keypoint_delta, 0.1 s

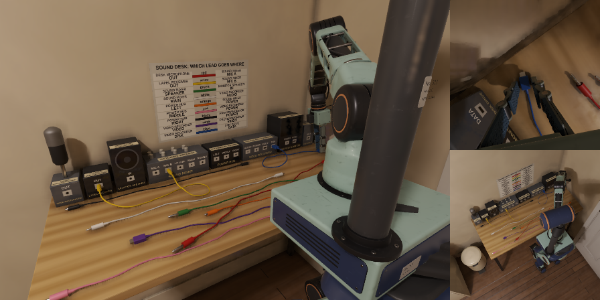R 436 409 1071, 17 99 3, 14 0 -99, 29. Base. Camera 437, -1 36 93, 100 2 0

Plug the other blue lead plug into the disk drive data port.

R500508500500500501499500500
